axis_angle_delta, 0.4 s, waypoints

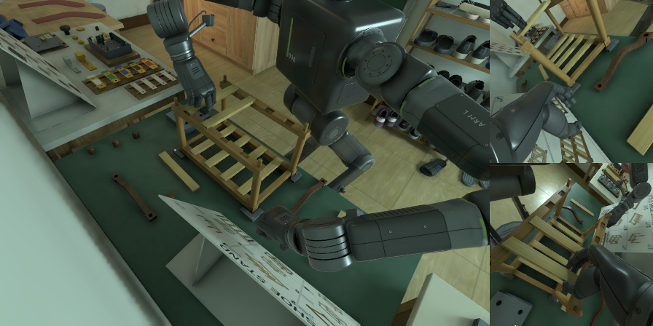R 376 -27 207, 2 -27 -96, -37 89 -26, 21, tips 15 28 124, 24 64 125, 6 64 125, -10 43 56, -22 41 51. L 316 357 63, 0 0 -100, -10 100 0, 36, tips 15 -21 124, 24 -72 126, 6 -72 125, -10 -40 66, -21 -39 60. Base. Camera 533 550 635, -32 -58 -75, -91 41 7

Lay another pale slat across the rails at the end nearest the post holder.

right position: 0.1 0.6 -0.2; rotation: 0.84 0.52 0.14 3.8; gripper: 0.7; thumb: 0.2 1.6 -0.5; index: -0.1 -0.7 -0.2; middle: 0.0 -0.6 -0.2; ring: 0.0 0.0 0.0; little: 0.1 -0.1 0.1
left position: 0.0 0.0 0.0; gripper: 3.7; thumb: 0.0 0.0 0.0; index: 0.0 0.0 0.0; middle: 0.0 0.0 0.0; ring: 0.0 0.0 -0.1; little: 0.0 0.0 0.0
base: 0.0 0.0 0.0
